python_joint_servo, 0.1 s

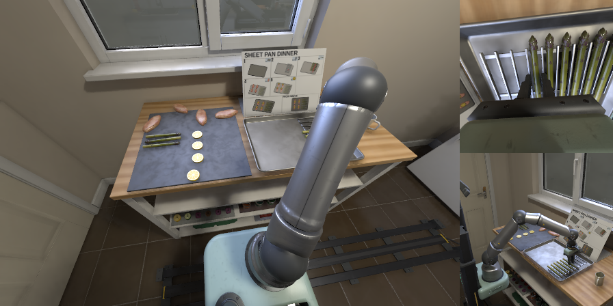R joints 30 33 -13 82 8 66 46, 492 -362 28, 0 0 -100, -100 0 0, 20. Torso joints 352. Base. Head -8 51. Camera 8 139 518, 63 -9 -77, -15 -99 0
arm.servo_j([0.524, 0.572, -0.229, 1.427, 0.136, 1.158, 0.799])
arm.gripper.move(0.020)
torso.move(0.352)
base.move(0.000, 0.000, 0.000)
head.move(-0.147, 0.885)

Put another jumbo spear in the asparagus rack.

arm.servo_j([0.517, 0.544, -0.234, 1.397, 0.130, 1.215, 0.808])
arm.gripper.move(0.019)
